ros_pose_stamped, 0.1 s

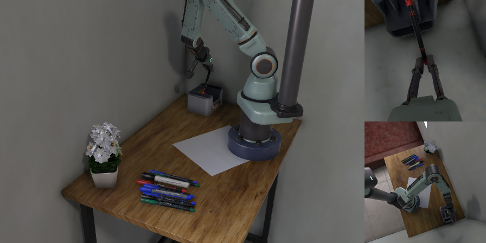R 59 -347 152, -45 -61 -65, 79 -62 3, 8. Camera 463 1002 661, -19 -86 -47, -98 21 2
pose: {position: {x: 0.0594, y: -0.3468, z: 0.1517}, orientation: {x: 0.819, y: 0.391, z: -0.370, w: 0.197}}
gripper: {position: 0.0081}

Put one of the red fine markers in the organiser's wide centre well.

pose: {position: {x: 0.0619, y: -0.3452, z: 0.1327}, orientation: {x: 0.820, y: 0.391, z: -0.369, w: 0.197}}
gripper: {position: 0.0000}
